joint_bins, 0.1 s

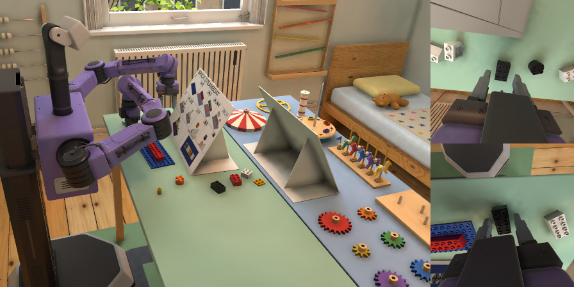R joints 104 -12 92 86 -40 -110 -54, 318 179 24, 0 0 -100, -14 99 0, 50. L joints 99 61 95 95 -39 -128 -14, 518 327 49, 0 0 -100, -100 7 0, 50. Torso joints 481. Base. Camera 6 -1394 889, 35 79 -50, 93 -37 6

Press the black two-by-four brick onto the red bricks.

128 128 128 128 128 128 128 137 128 128 128 128 128 128 128 137 128 128 128 128
